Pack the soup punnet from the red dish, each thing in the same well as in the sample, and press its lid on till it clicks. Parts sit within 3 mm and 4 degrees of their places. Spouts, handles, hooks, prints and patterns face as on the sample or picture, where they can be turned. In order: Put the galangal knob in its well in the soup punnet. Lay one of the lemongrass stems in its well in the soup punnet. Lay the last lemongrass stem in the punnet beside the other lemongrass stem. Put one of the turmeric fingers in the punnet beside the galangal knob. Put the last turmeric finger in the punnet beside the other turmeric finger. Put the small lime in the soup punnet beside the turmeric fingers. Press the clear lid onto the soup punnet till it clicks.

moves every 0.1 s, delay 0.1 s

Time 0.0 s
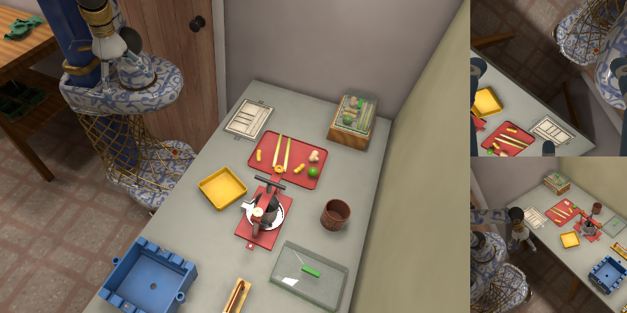C551 R414640438500600500521500598142t500418647i571541647m429541647e371573508

hold
R500497500
R500491500e500491500
R500483500e500482500
R500477500e500478500
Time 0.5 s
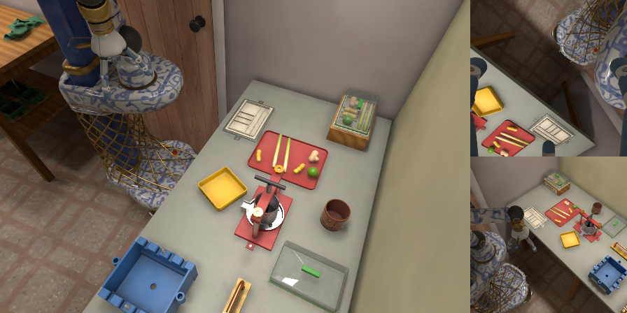C551 R414637438500600500521500598142t500418647i571541647m429541647e371572508

R500475500e500479500
R500475500e500479500
R500479500e500479500
R500479500e500479500
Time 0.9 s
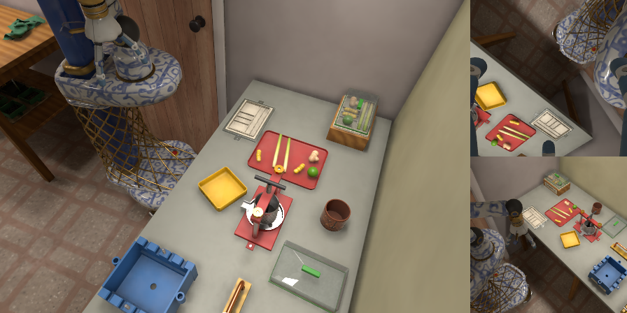C551 R414626438500600500521500598142t500418647i571541647m429541647e371562508

R500481500e500479500
R501488500e501481499
hold
hold
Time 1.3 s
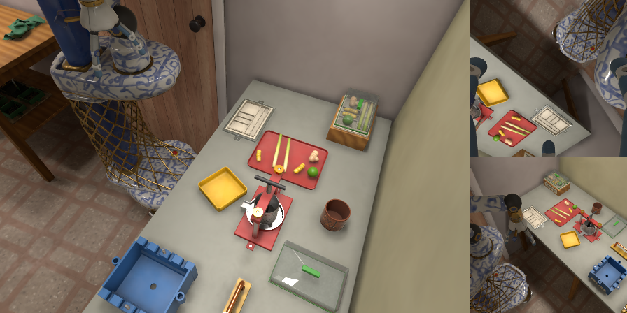C551 R414620438500600500521500598142t500418647i571541647m429541647e371553508

hold
hold
hold
B501499500
B505494500
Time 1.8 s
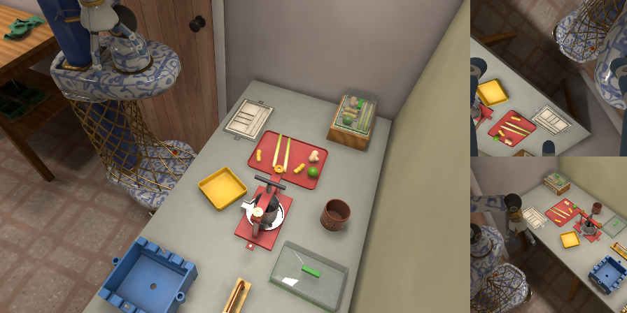C551 R414620438500600500521500598142t500418647i571541647m429541647e371553508

B512486500
B519478500
R501500498 B525471500
B531465500
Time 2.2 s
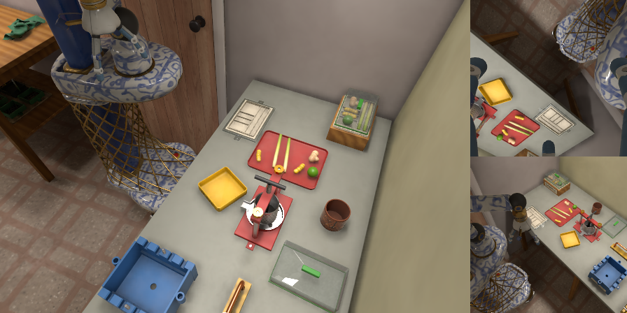C551 R417620432500600499521500598142t500418647i571541647m429541647e374553501

B536459500
B539455499
B542452499
B544450500
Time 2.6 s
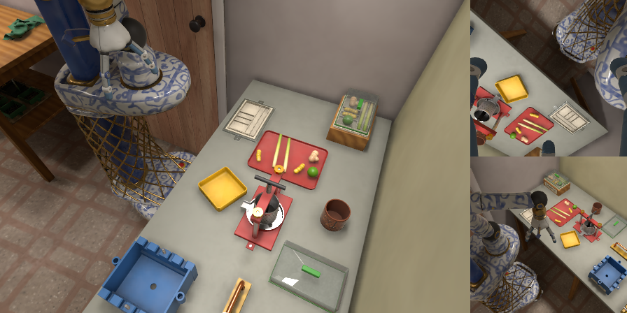C551 R428620412500600500521500598142t500418647i571541647m429541647e385553481

B544449500
B543451500
B541453500
B538456500
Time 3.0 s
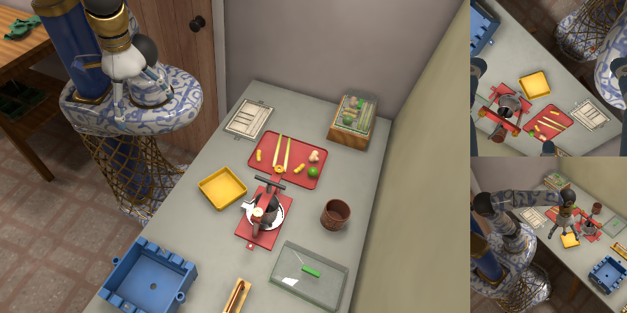C551 R441620389500600500521500598142t500418647i571541647m429541647e400553456

B534461500
B529467500
B522474499
B516481499
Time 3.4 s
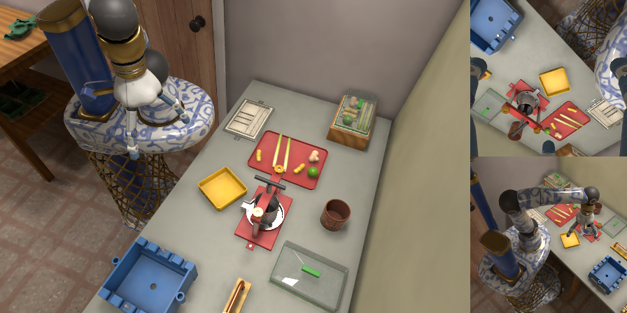C551 R454620366500600500521500598142t500418647i571541647m429541647e411553436

B509490500
hold
hold
hold
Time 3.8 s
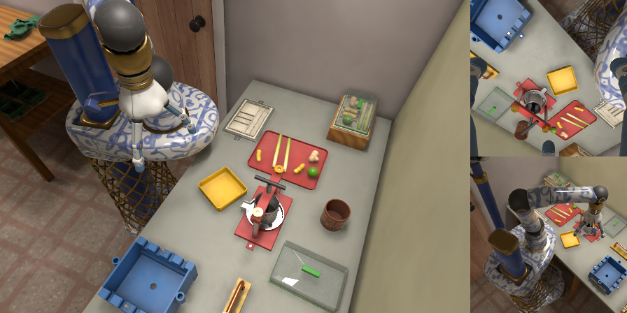C551 R457620360500600500521500598142t500418647i571541647m429541647e414553430

hold
hold
hold
hold
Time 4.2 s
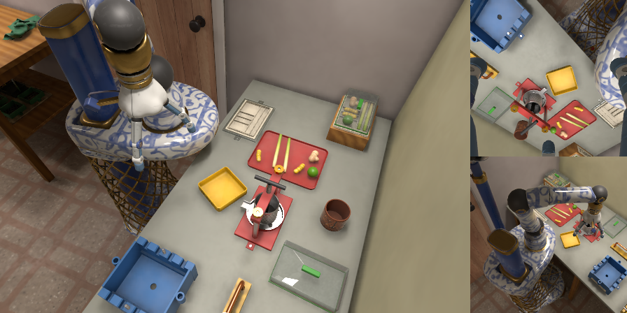C551 R457620361500600500521500598142t500418647i571541647m429541647e414553430

hold
R502500501t500504500i496498500m504498500
R506500503t500510500i492495500m508495500
R515500508t500512500i490494500m510494500
R525502513500499500500t500510500i491495500m509495500
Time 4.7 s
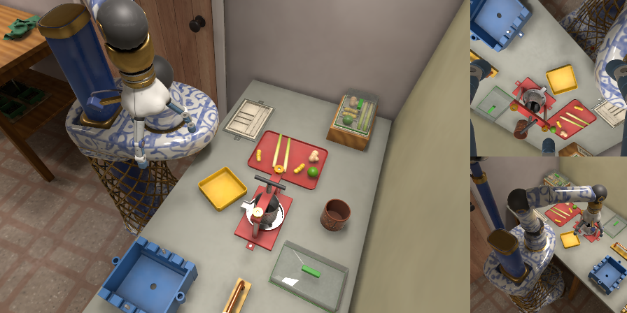C551 R459620362500600500521500598134t500425647i565537647m435537647e414553430

R538508520t500507500i491495500m509495500
R549515525500499500500t500506500i491495500m509495500
R557525529t500505500i491495500m509495500
R561534531501499499500t500506500i491495500m509495500
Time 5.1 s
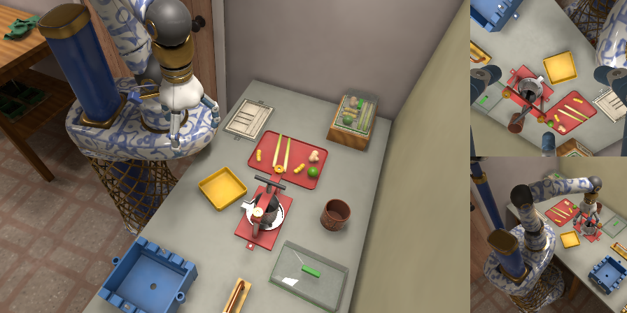C551 R477625371499600499519501598111t500435647i554531647m446531647e419551429

R562541532t500507500i491495500m509495500
R562546533500499499500t500508500i491494500m509495500
R562548533t500508500i490494500m510494500
R562548532500499499500t500508500i490494500m510494500
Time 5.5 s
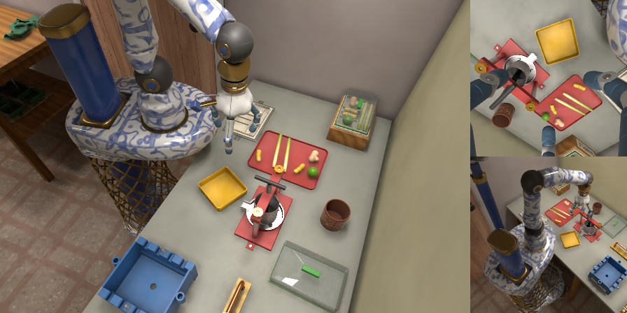C551 R503643385499600500518501598089t500443647i544525647m456525647e439549428

R562547532t500508500i490494500m510494500
R562547531500498498500t500508500i489494500m511494500
R562547531t500510500i490495500m510494500
R562548531500499498500t500512500i495497500m505497500
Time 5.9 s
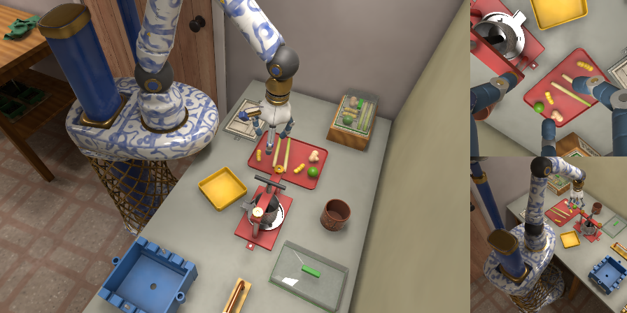C551 R530664399498600500516501599065t500453647i532518647m468518647e470553431

R563548532t500512500i496498500m504498500
R562547531500499498500t500503499i495497499m505497499
R559546530t500510497i485491494m515491494e551544514
R554543527500499498500t500505500i500500499m500500499e543545513
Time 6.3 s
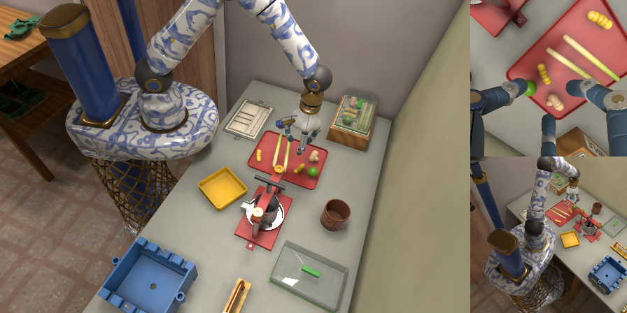C551 R554682411498600500514501599049t500464647i527516647m473516647e496569436

R543535522500498498500t500509498i494496497m506496497e532539509
R531526515t500500502i508505503m492505503
R518515508t500499501i505503502m495503502
R509507504
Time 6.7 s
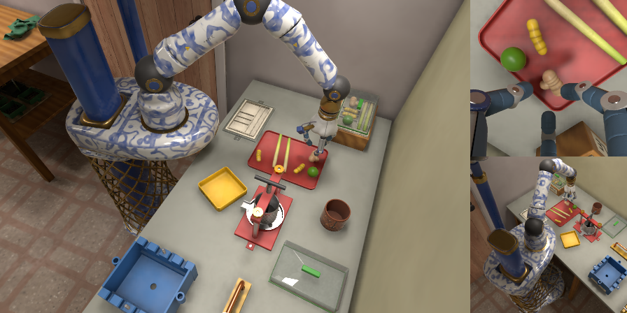C551 R573698421499600500513500599038t500471646i522513645m477513645e511586441

hold
hold
hold
hold
hold
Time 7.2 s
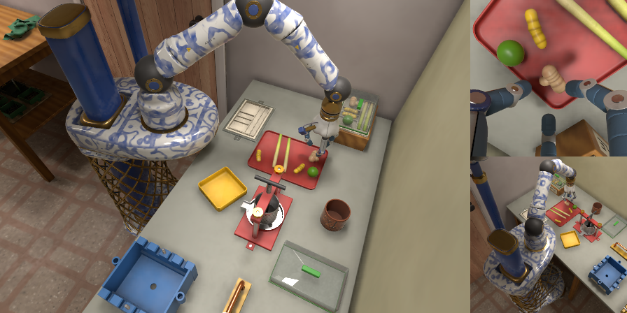C551 R575699422500600500513500599045t500469647i526515646m474515647e512588441

R500504500
R500509500
R500514501500501500500
R500518501500502500500
R500520501
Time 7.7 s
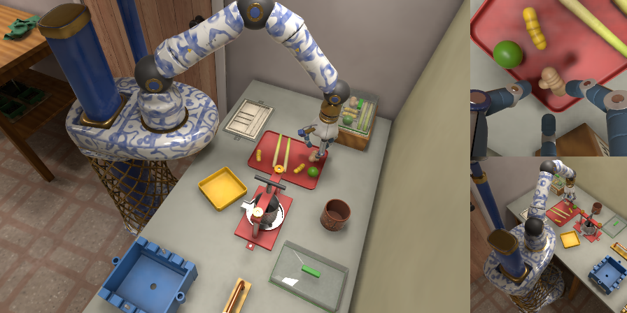C551 R575703422500600500513500599045t500469647i526515646m474515647e514590441

R500518500
R499516500
R499513501
R500508501
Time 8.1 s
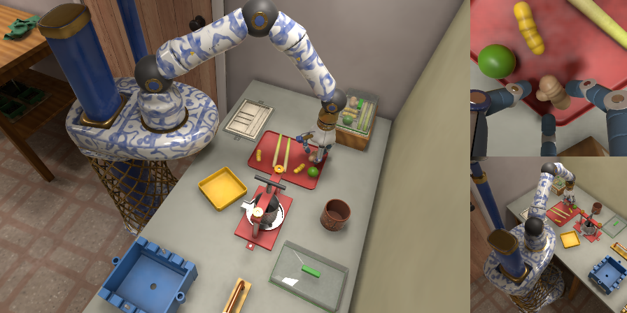C551 R575711422500600500514500599045t500469647i526515646m474515647e516594440

R501504500
hold
hold
hold
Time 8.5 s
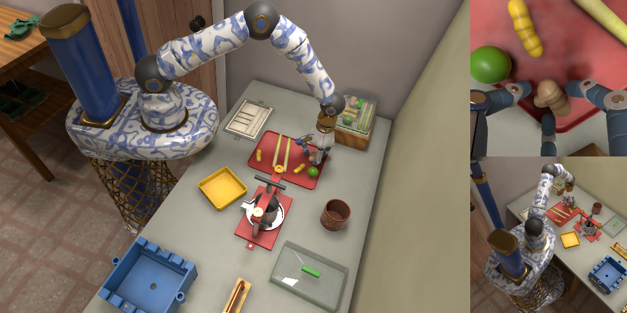C551 R575713423500600500514500599045t500469647i526515646m474515647e517596440

Rt500506500i496498500m504498500
hold
Rt500506500i496498500m504498500
Rt500506500i496497500m504497500
Rt500506500i496498500m504498500
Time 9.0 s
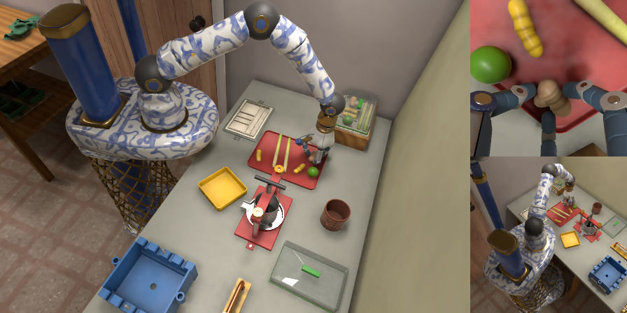C551 R575713423500600500514500599036t500475647i523513647m477513647e517596440

Rt500506500i496497500m504498500
Rt500500499i500500499m505498500
Rt500502499i498498499m501500500
Rt500506498i493495497m504498498
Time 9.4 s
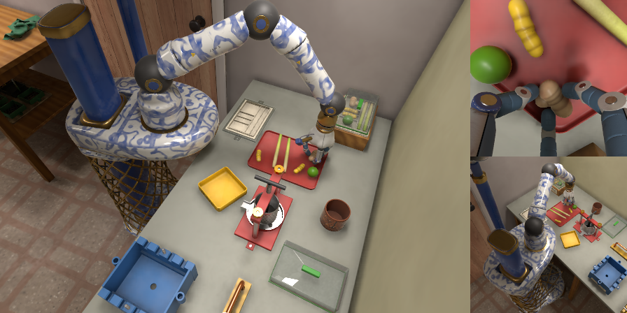C551 R575713423500600500514500599031t500478647i522513647m481511647e517596440

Rt500507498i492495497m504498498
hold
hold
R500498500i494494498
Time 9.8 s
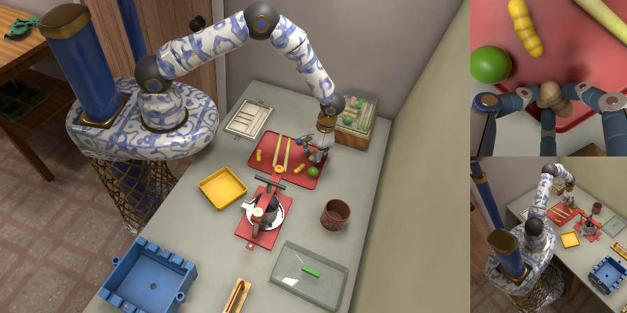C551 R575713423500600500514500599028t500480647i521514647m482510646e517596440

R499495500m503500499
R499487501
R498479503
R491476510501499501500
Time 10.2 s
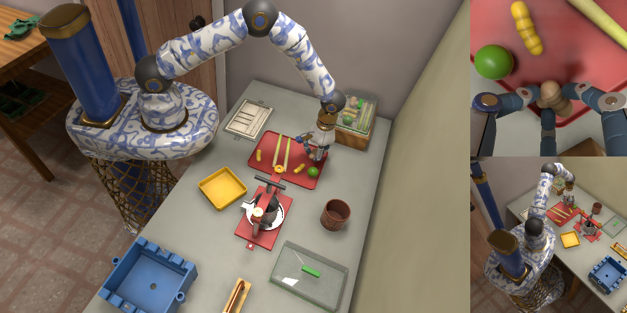C551 R574710423500600500514500599027t500481647i521514647m482510646e516594440

R484477519501498501500e485478514
R474484531500497501500
R465491542500496501500i494493497
R459496549501496501500
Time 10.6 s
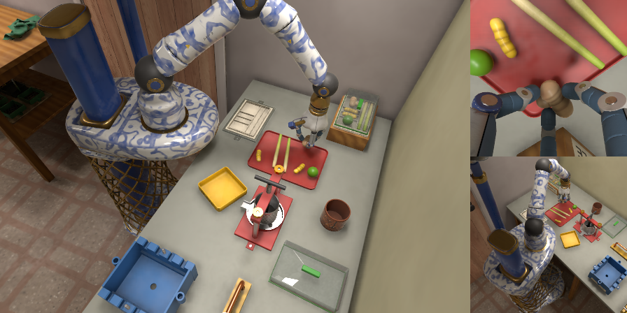C551 R568702431500600501512500599027t500481647i521514647m482510646e510584446

R457498551501496501500
R456499553501496502500i493495497m503498499
R456500553501496502500t500502499i497500499m502498499
R456501552501496501500t500499501i501503502m499500501e476489525
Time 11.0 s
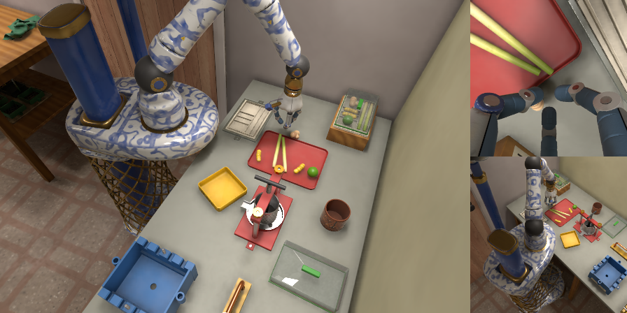C551 R549701453499600502505499600018t500485645i516507645m485510645e499575456

R456501553501495501500t500501502i500501503m501499502e475491526
R457503552501495502500t500501502i499500502e478494524
R460505548501496502500t500503501i497498501m503498501e481497522
R467506539501497501500t500505500i495497500m504497500e485500518
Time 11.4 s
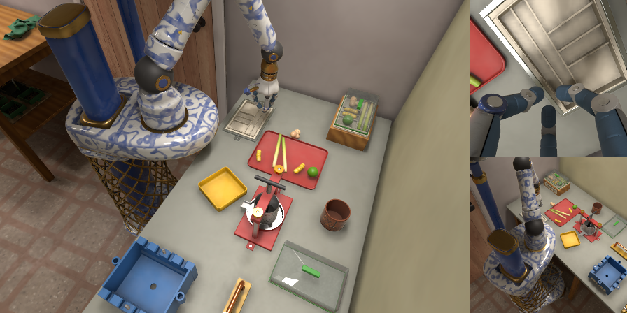C551 R528702479497600502498498600016t500486647i515509647m486508647e488571467

R480504525501498501500t500505500i495497500m505497500e492501510
R492502509501499501500t500505500i495497500m505497500e498501503
Rt500505500i495497500m505497500e501500500
Rt500505500i495497500m505497500
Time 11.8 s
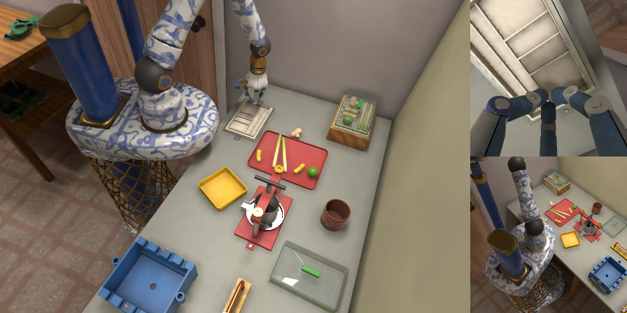C551 R520704488496600503495497600006t500491647i510506647m490506647e484571472

Ri495497500m505497500
R501500499t500494499i503502499m497502499
R503499497499501500500t500488499i508505499m491505499
R511498491498504500500t500485499i513508499m487508499
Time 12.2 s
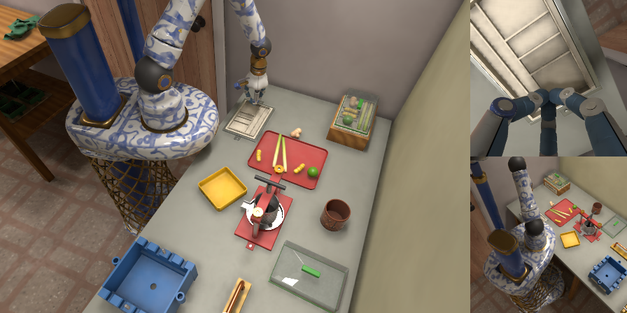C551 R520704487496600503495496600001t500492648i508504648m492504648e484571472

R523496481497509500500t500482500i516509500m484510500
R535495471496513500500t500486500i513507500m487508500
R546494462494516499500i509505500
R552495457493517499500
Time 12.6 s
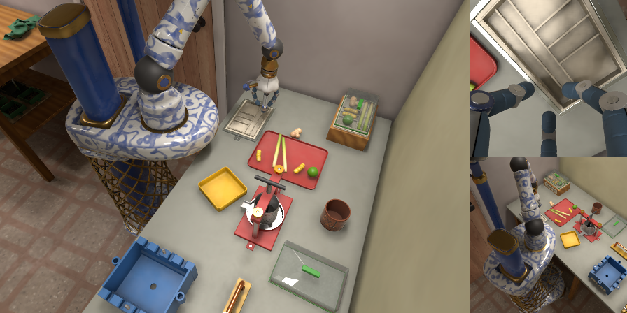C551 R532702478496600499511502599040t500471647i524514647m476514647e487572471

R555497455493518498500e524522501
R551499458493517498500
R542500465494515497500
R531500474495511497500
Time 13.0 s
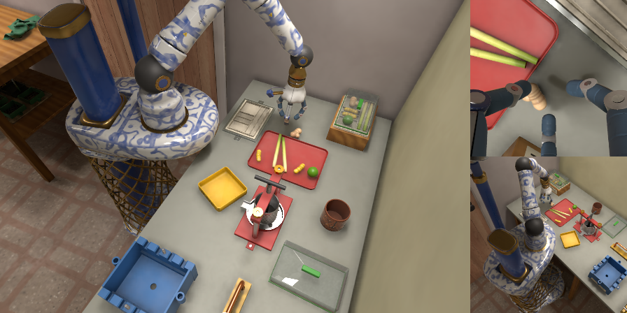C551 R555701459496599490536511593046t500469647i527516647m473516647e497581470

R518500485497506498500
R508500494499503499500
hold
hold
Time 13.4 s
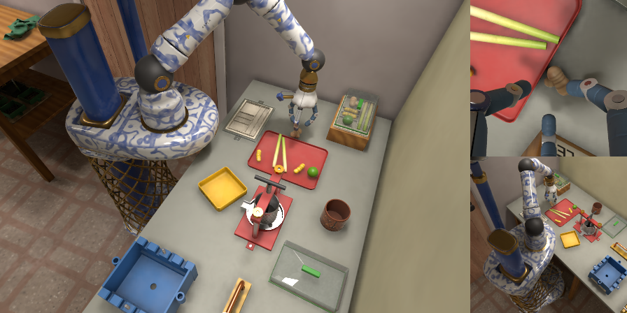C551 R562701453497599487544513589046t500469647i527516647m473516647e502586469

hold
R500503501501500499500
R500507501503500499500
R500512502506500499500
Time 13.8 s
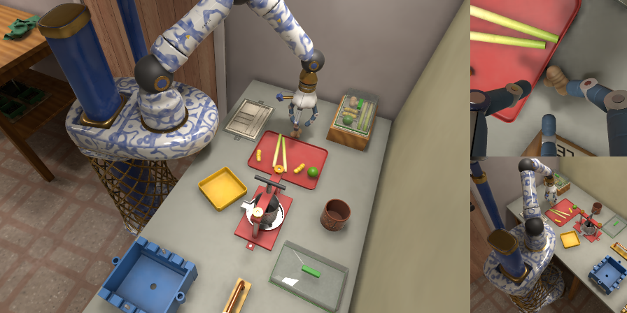C551 R562701453498599487544513589046t500469647i527516647m473516647e502586469

R500515503509500498500
R500516503508500498500
R500515501506500499500
R500513501
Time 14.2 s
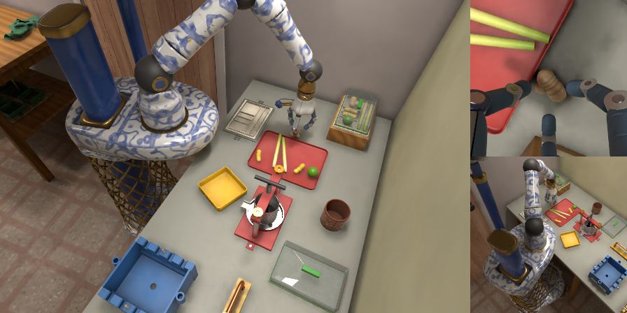C551 R562707455500600497544503590046t500469647i527516647m473516647e506587464

R500511500
R500507500
R500504500
R501502502
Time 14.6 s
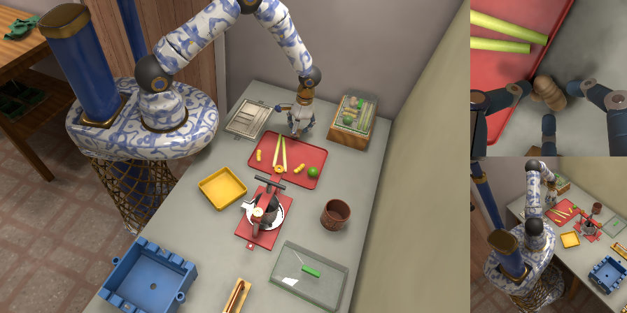C551 R562712455500600500544500590046t500469647i527516647m473516647e508589462

R502501504
R503501506
R503501507
R504502507
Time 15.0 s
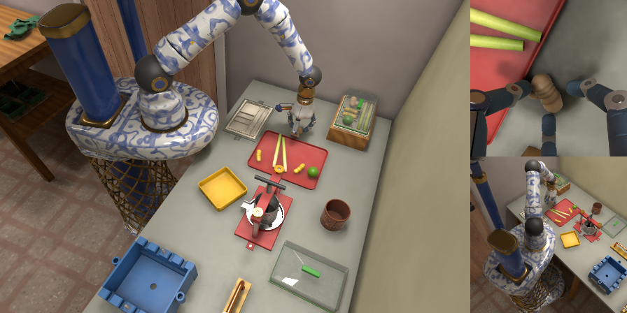C551 R563713457500600500544500590046t500469647i527516647m473516647e508590463

R504503507
R503503506
R502501505
R502500503
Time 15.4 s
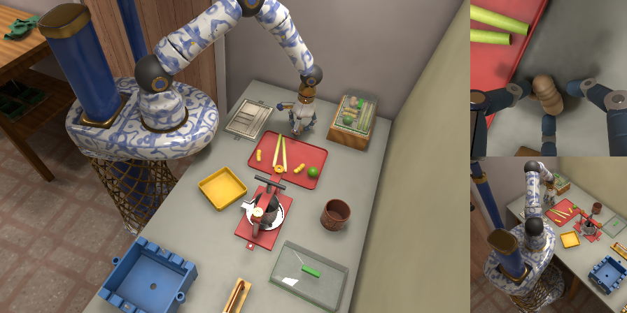C551 R564714460500600500544500590046t500469647i527516647m473516647e509592464

R501500502
Re499502504
hold
hold
